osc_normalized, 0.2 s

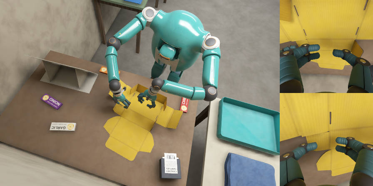R 587 -82 50, 2 20 -98, -12 97 20, 43, tips 0 -30 129, 12 30 131, -12 30 131. L 516 62 125, 24 -14 -96, 3 99 -14, 29, tips 0 24 129, 12 -23 130, -12 -23 130. Base. Camera 948 247 1146, -42 -22 -88, -56 83 5

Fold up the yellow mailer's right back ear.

[0.086, -0.149, -0.026, 0.243, 0.022, 0.015, 0.27, 0.000, 0.000, 0.000, 0.000, 0.003, -0.008, 0.000, 0.000, 0.000, -0.157, -0.230, 0.000, 0.026, 0.034, -0.048, 0.63, 0.000, -0.024, -0.011, 0.000, 0.037, -0.015, 0.000, 0.033, -0.011, 0.000, 0.000, 0.000]
